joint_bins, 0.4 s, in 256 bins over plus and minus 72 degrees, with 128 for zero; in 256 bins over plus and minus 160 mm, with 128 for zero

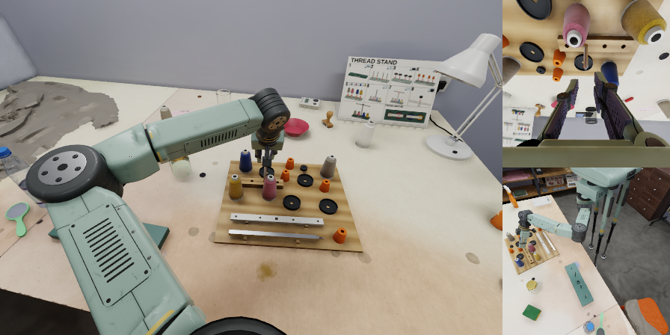R joints -42 100 83 113 103 78 119, 774 -140 899, 46 -10 -88, 21 98 0, 27. Torso joints 610. Base. Camera 238 -12 1346, 73 -11 -67, -15 -99 0

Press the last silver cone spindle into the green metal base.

128 121 137 130 139 124 125 56 128 128 128 128
